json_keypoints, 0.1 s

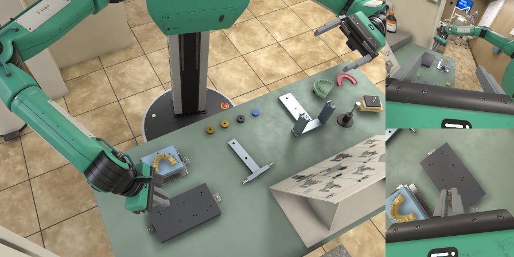R 666 -186 99, 10 52 -85, 98 -19 0, 9. L 429 293 332, 33 -94 -7, -92 -34 20, 110. Base. Camera 954 -160 899, -52 9 -85, 17 99 0
{"right": {"points": [654.2, -248.6, 200.9, 652.2, -183.3, 99.2, 680.5, -188.7, 99.3]}, "left": {"points": [390.0, 406.0, 340.1, 369.5, 271.1, 344.8, 489.2, 314.7, 318.9]}, "base": [0.0, 0.0, 0.000]}

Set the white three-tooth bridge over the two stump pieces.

{"right": {"points": [617.7, -238.5, 206.5, 629.8, -174.2, 105.4, 648.8, -181.2, 105.2]}, "left": {"points": [390.2, 406.1, 340.1, 369.8, 271.2, 344.7, 489.4, 314.9, 318.7]}}
